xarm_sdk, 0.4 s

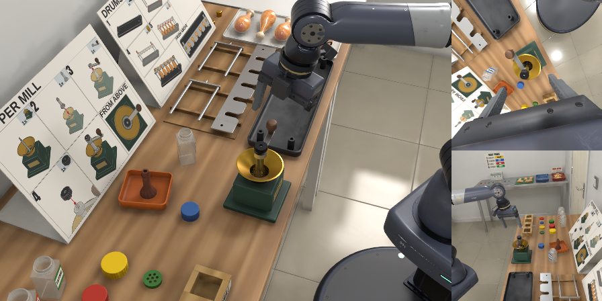R 360 -288 248, 14 -14 -98, -23 96 -16, 90. Camera 975 278 976, -46 -54 -70, -76 64 0
arm.set_servo_cartesian([359.6, -288.4, 247.9, -170.5, 5.8, -165.5])
arm.set_gripper_position(693)

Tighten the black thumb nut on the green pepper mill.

arm.set_servo_cartesian([337.6, -267.1, 275.7, -162.6, 1.4, -138.2])
